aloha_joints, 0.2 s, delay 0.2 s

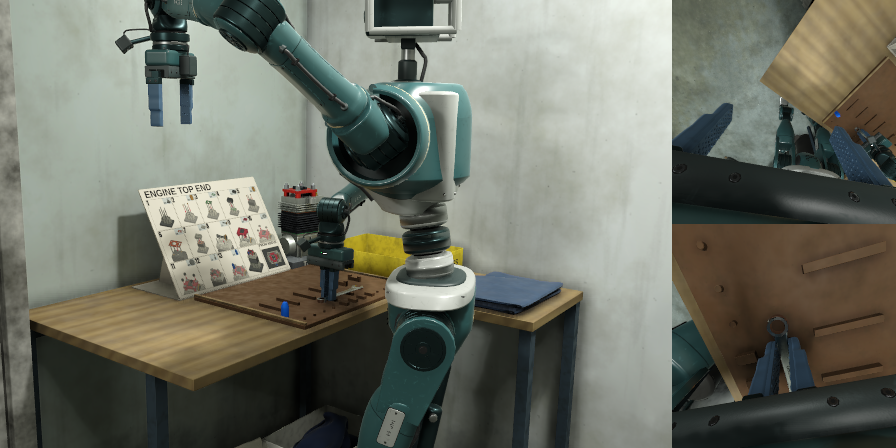R joints 39 59 -88 135 -139 78 15, 232 -195 848, 2 3 -100, 91 -42 1, 12. L joints 141 43 -118 94 126 -97 44, 430 231 1283, 0 0 -100, 0 -100 0, 110. Torso joints 485. Base. Camera -165 1453 1330, 22 -96 -18, -97 -23 2
[2.468, 0.746, -2.066, 1.644, 2.202, -1.698, 0.777, 1.00, 0.688, 1.038, -1.540, 2.354, -2.429, 1.357, 0.259, 0.11, 0.485, 0.000, 0.000, 0.000]

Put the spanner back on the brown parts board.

[2.468, 0.746, -2.066, 1.645, 2.202, -1.698, 0.777, 1.00, 0.686, 1.040, -1.540, 2.355, -2.434, 1.354, 0.262, 0.27, 0.484, 0.000, 0.000, 0.000]
